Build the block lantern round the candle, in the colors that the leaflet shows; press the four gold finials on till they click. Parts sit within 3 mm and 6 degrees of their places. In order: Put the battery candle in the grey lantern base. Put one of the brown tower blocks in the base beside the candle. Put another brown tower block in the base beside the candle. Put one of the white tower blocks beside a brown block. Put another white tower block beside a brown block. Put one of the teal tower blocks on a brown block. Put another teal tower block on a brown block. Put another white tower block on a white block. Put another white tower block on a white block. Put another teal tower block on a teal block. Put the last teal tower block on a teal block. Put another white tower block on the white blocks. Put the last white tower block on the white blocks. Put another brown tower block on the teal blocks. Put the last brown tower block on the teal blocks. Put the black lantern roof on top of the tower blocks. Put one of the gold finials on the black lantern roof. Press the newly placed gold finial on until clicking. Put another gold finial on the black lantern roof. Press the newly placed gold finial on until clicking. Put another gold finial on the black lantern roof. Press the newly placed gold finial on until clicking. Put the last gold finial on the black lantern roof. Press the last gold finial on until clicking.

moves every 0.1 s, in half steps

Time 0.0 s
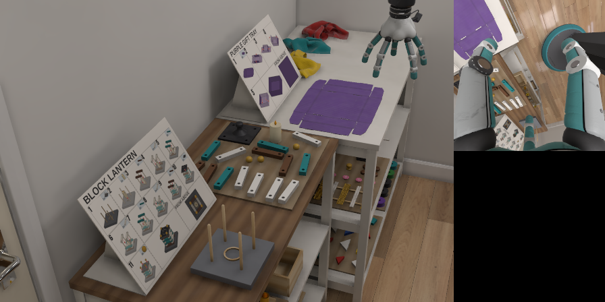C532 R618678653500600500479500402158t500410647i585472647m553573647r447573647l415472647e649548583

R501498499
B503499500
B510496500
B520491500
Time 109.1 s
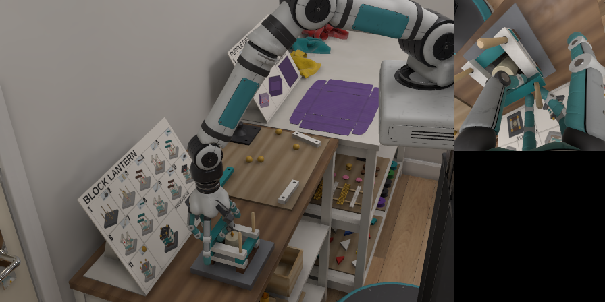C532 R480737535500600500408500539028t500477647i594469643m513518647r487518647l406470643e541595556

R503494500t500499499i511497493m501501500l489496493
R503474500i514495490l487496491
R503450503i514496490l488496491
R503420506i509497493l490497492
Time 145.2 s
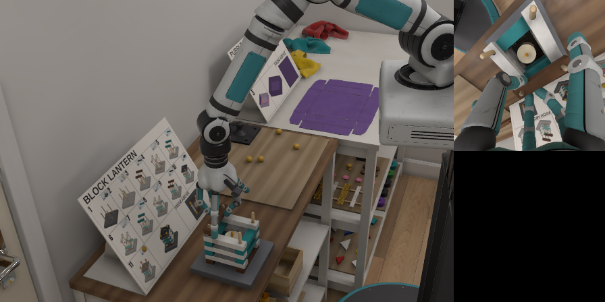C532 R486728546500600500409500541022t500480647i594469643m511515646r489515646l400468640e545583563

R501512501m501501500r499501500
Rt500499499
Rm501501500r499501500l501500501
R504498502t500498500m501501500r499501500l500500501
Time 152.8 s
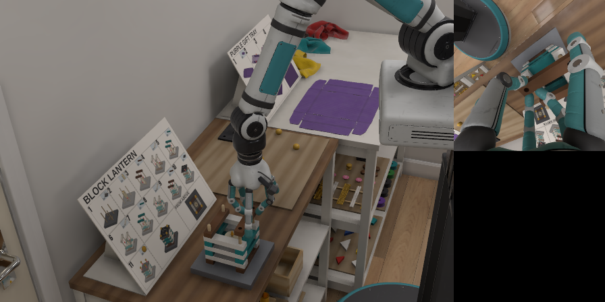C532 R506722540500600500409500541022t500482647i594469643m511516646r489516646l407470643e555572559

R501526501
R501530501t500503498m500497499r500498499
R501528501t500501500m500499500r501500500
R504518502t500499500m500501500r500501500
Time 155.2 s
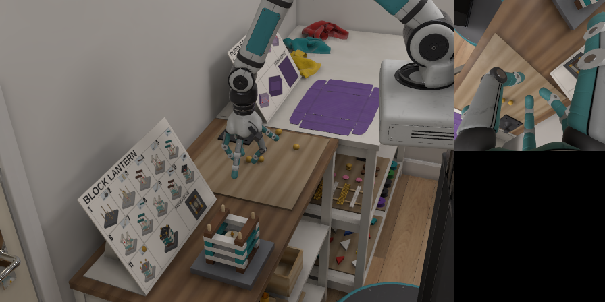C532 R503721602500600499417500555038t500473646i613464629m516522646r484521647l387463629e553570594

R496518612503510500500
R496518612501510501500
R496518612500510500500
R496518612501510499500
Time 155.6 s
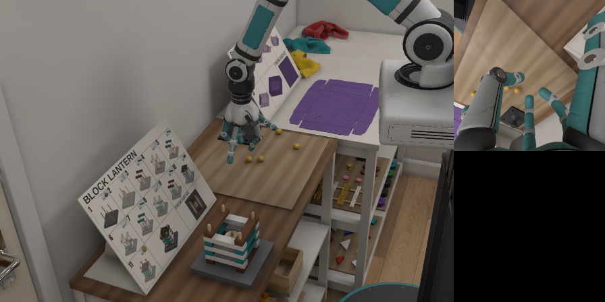C532 R502726626500600499421501561038t500473646i613464629m516522646r484521647l387463629e552576608

R497518610503510500500
R499518612501510501500
R496518612501510501500
R496518612501510501500
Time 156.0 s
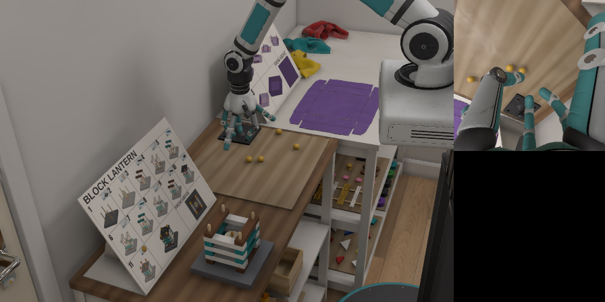C532 R501730650500600499426500567038t500473646i613464629m516522646r484521647l387463629e552584621

R496518612501510501500
R497518610500510500500
R496518609501508499500
R496518609503508500500
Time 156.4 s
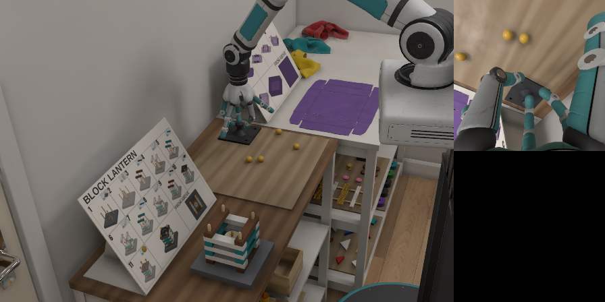C532 R500734674500600499431501572038t500473646i613464629m516522646r484521647l387463629e553595633

R496518609501506501500
R498516596501504501500
R499512574
R499506544
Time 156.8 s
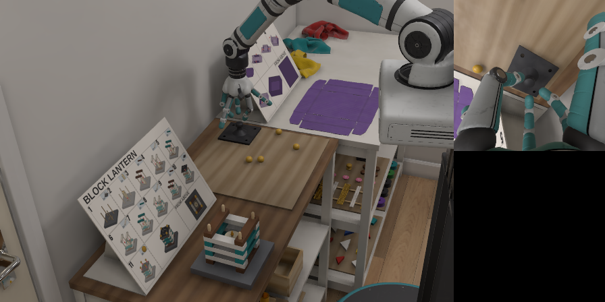C532 R499738694500600499433500574038t500473646i613464629m516522646r484521647l387463629e555608642

R499500517
R500498503
hold
hold
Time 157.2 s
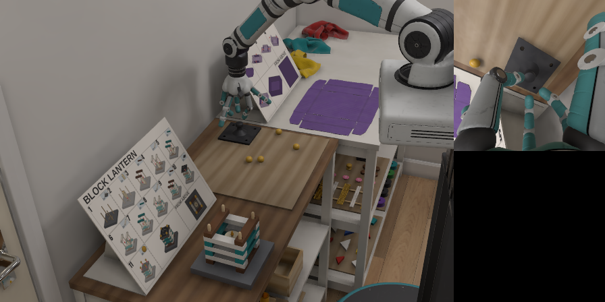C532 R499739697500600500433500574038t500473646i613464629m516522646r484521647l387463629e556610643

hold
hold
R502498496
R500498494
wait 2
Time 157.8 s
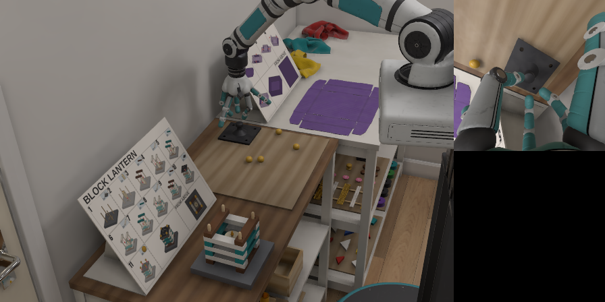C532 R499739696500600500433500574038t500473646i613464629m516522646r484521647l387463629e555610642

hold
R504518499
R504536499t500501500m499499500r501498500
R501546499t500505500m497496500r503496500
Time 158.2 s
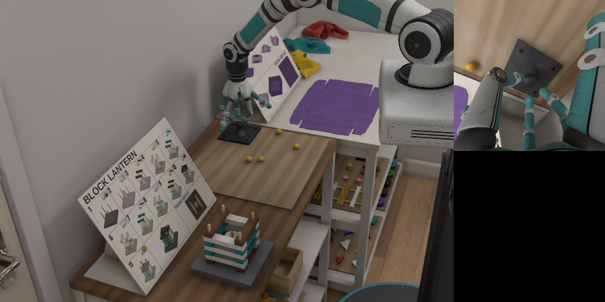C532 R499744696500600500433500574037t500473646i613464629m515522646r485521647l387463629e555613643

R500540500t500508500m495494500r503495500
R501524499t500505500m497496500r503495500
Rt500505500m497496500r503496500
Rt500501499m500499499r502498499
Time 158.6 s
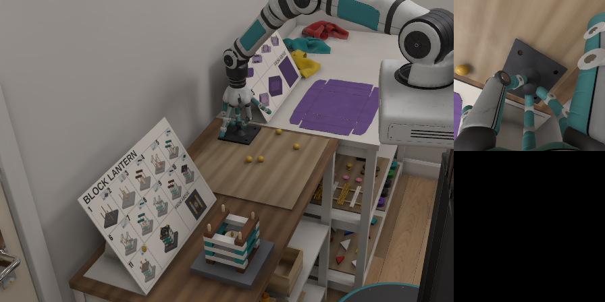C532 R499748696500600500433500574025t500479647i613464629m512517647r488517647l387463629e554618643

Rt500505497i497501503m498497498r503496497l501500501
R501494499t500507496i494502505m497495497r504494496l505502505
R501476499l507502506
R503450497t500507497i494502505m496495498l507502506
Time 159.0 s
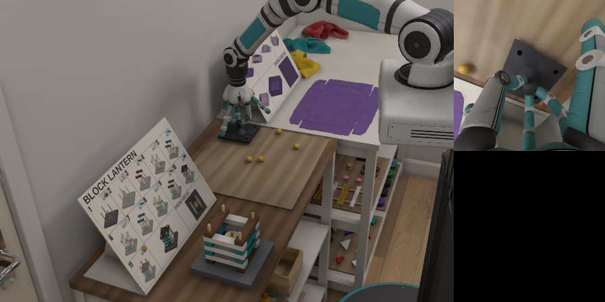C532 R499746696500600500433500574023t500480646i608465633m511516646r489516646l392465634e555617643

R503418497i494502505l506502505
R502396496i494502505m496495497r504494496l506502505
R500386492t500508496i494502504r505493496l505502504
R501390477t500509495i494502504m495494496
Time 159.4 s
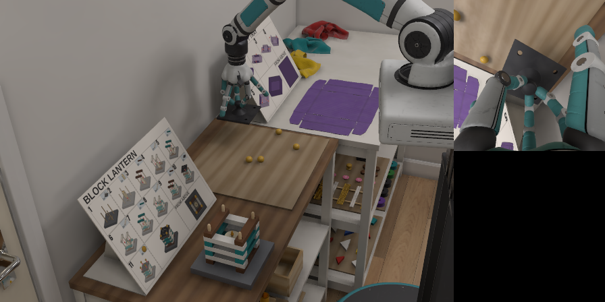C532 R499724695499600500433499574022t500481646i601468639m511515646r489515646l399467639e557600640

R501400453i493502504r505493496
R498416429i493502504l501500501
R497442408i493502504
R497466395i494502503
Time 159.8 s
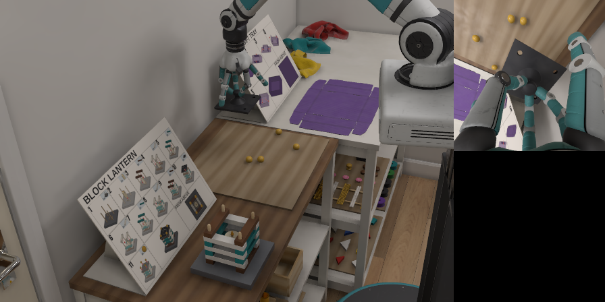C532 R498709679499600501433499574022t500481645i593470643m511516646r488516646l400467640e560583631

R498484388
R498494388
R498498388
R497498387
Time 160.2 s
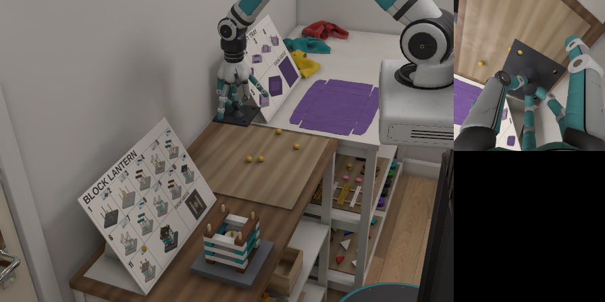C532 R497708655500600501433499574022t500481645i590471644m511516646r488516646l400467640e559574619

R499496385
R500496387
R498496388499502499500
R497498389
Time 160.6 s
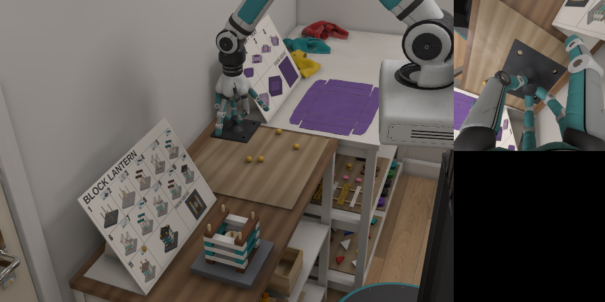C532 R496708631500600501434500575022t500481645i590471644m511516646r488516646l400467640e559568608

R498498388
R498496388499500501500
R500496390
R500498390
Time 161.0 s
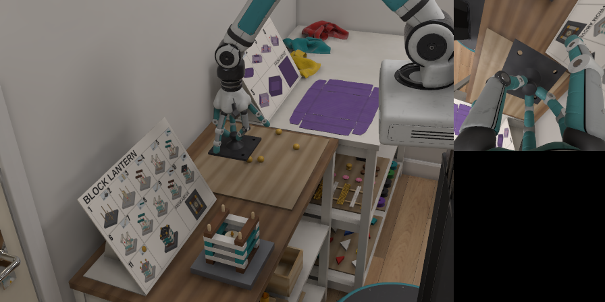C532 R496708607500600501434499575022t500481645i590471644m511516646r488516646l400467640e558565596

R497498389
R498500388
R500500390
R498500391
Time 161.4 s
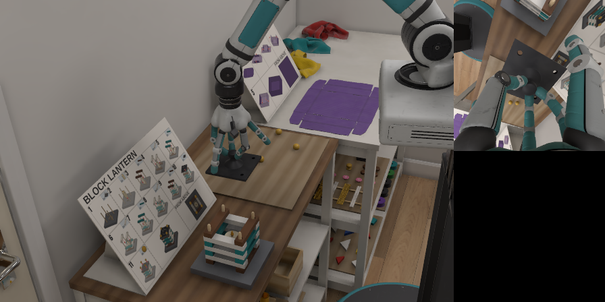C532 R495708582500600501434499575022t500481645i590471644m511516646r488516646l400467640e558564584

R498502391
R497504389
R500504390
R500504390
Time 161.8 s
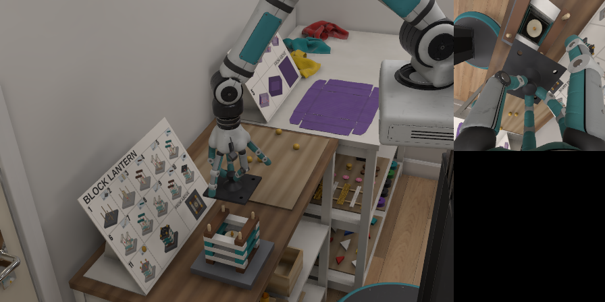C532 R494709558500600501434499575022t500481645i590471644m511516646r488516646l400467640e557566572

R498506391
R498508397
R499506415
R500504441
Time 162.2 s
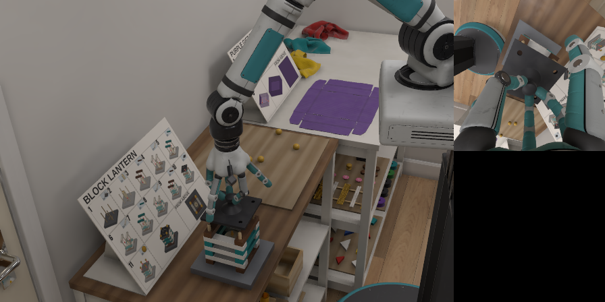C532 R493711538500600501434500575022t500481645i590471644m511516646r488516646l400467640e556570561

R500500470
R503498492
hold
hold
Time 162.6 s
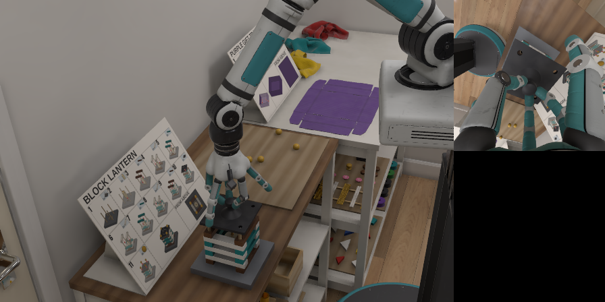C532 R493711535500600500434500575022t500481645i590471644m511516646r488516646l400467640e555571559

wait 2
R504498504
R503498506
hold
Rt500508496i499500501r504492496
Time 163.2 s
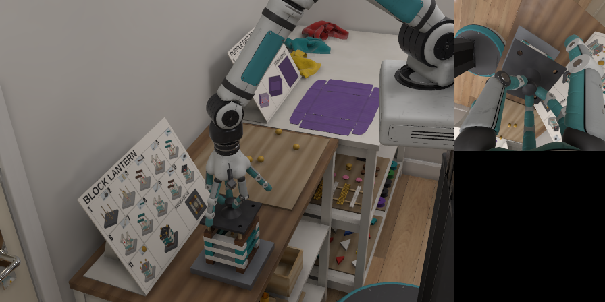C532 R493711536500600500434500575022t500481645i590471644m511516646r488516646l400467640e555571559

hold
hold
R501506501500502500500
R501514501
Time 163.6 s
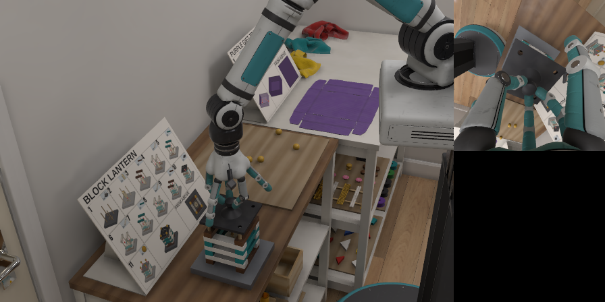C532 R493712536500600500434500575022t500481646i590471645m510516646r488515646l400467640e555572559

R501516501
R501512501
R503508503
hold
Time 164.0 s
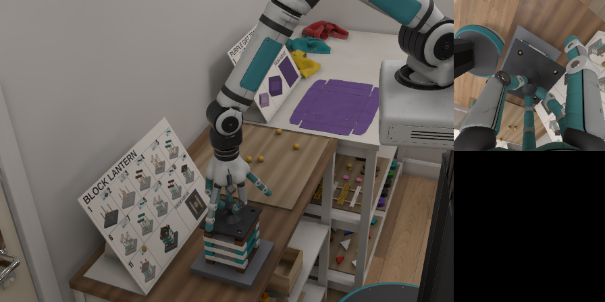C532 R493715536500600500435500576022t500481646i589471645m510516646r488515646l400467640e553574559

hold
R503496500
hold
hold
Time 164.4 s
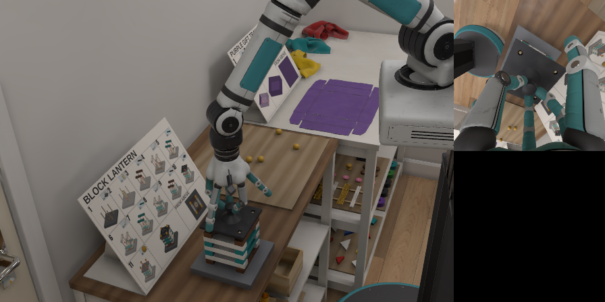C532 R493715536500600500435500576022t500481646i589471645m510516646r488515646l400467640e553574559

R501510501t500504498m498497498r503496498
R501520501t500500499m500499500r500499500
R503516503t500499500m500501500r500501500
Rm500501500r499501500
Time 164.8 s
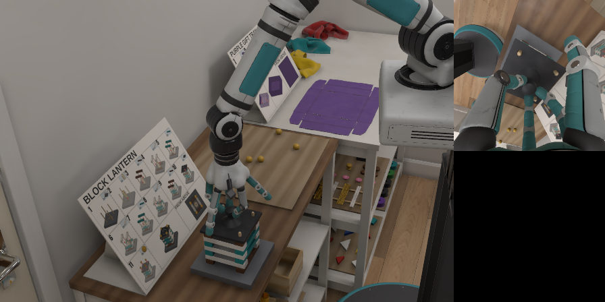C532 R493719536500600500435500576024t500479646i589471645m511516646r487516647l400467640e552576558

Rt500499500m501501500
Rm501501500r499501500
Rt500496500i502500499m503504500r497504500l499500499
Rt500495500i512496493m503504500r497505500l493498495
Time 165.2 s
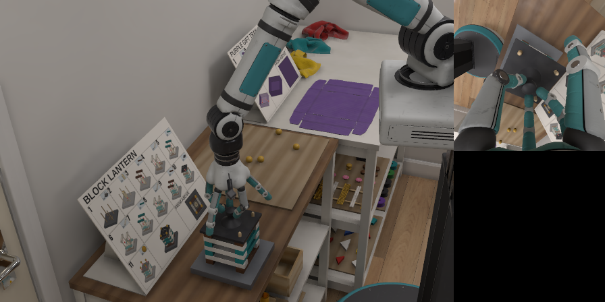C532 R493719536500600500435500576030t500477646i590471645m513519646r486518647l400467640e552575558

Ri513496492l492498494
R503494500i513496492m502502501l491497493
R503476503t500499501i512496491l494498494
R504458510t500500501i512496490m500499501r502499500l494498494
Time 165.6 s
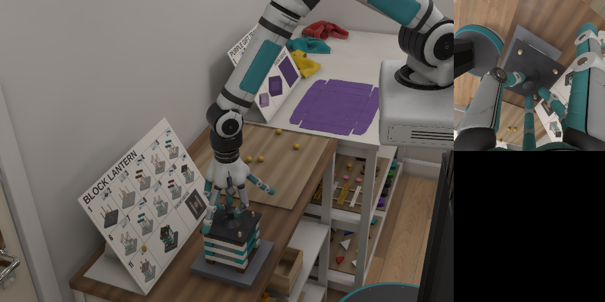C532 R493716536500600500435500576037t500473646i606466635m515521647r484521647l391465633e553574558

R508454541t500504501m499497500r503497500
R510466574t500503499i504499497m498497499r502497499l496499496
R512492600t500502500i502499498m499498500r501499500
R513514607500502500500t500501500r500499500
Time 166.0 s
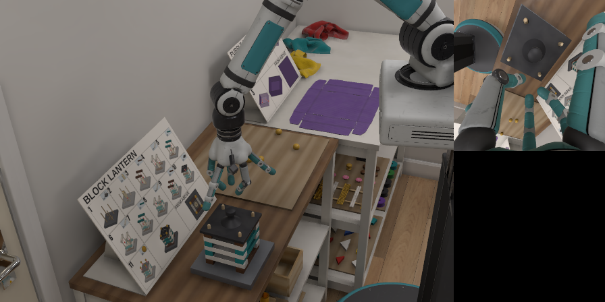C532 R495711552500600500435500576031t500476646i613464629m514519647r486519646l392465633e556568566

R513526607
R515528606
R516530607500502500500
R516530607
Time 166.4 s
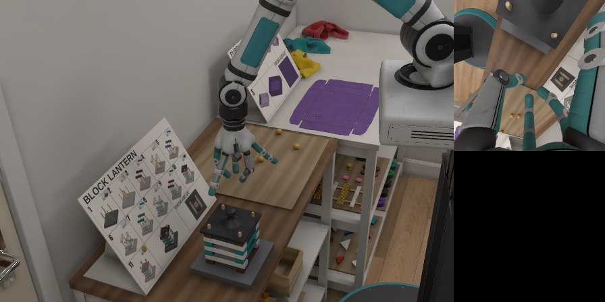C532 R497718575500600499436501577030t500477647i613463629m514518647r486519647l392465633e553569577

R513532607
R515532606
R515534606503502500500
R513536604
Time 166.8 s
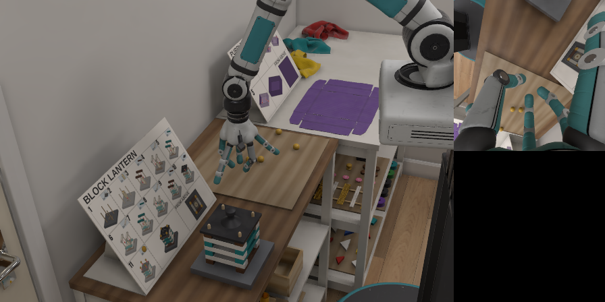C532 R500725597500600500437500577030t500477647i613463629m514518647r486519647l392465633e550573590

R513538604501502501500
R513536604
R515536603500502500500
R515538603
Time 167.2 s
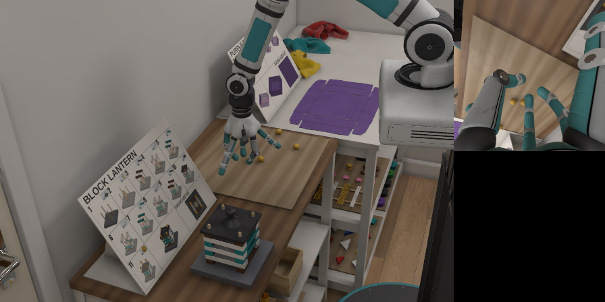C532 R502734619500600499437501578030t500477647i613463629m514518647r486519647l392465633e548580604

R513538604
R513538604501502501500
R513536604
R514536598
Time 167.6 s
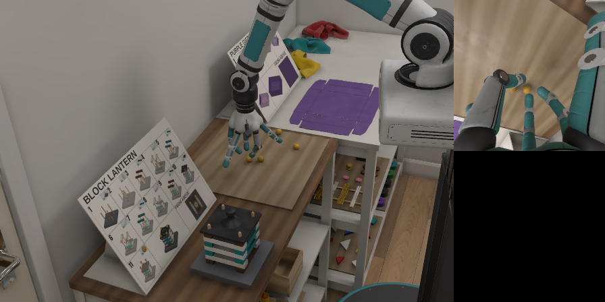C532 R505742642500600499438500579030t500477647i613463629m514518647r486519647l392465633e548588618

R512528578
R509520554
R504508529
hold
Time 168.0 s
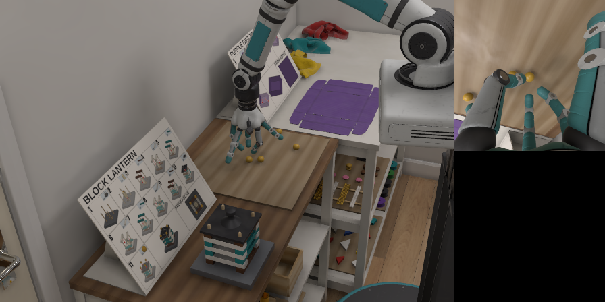C532 R506746652500600499438500579030t500477647i613463629m514518647r486519647l392465633e549594626

hold
hold
hold
hold
R501500499
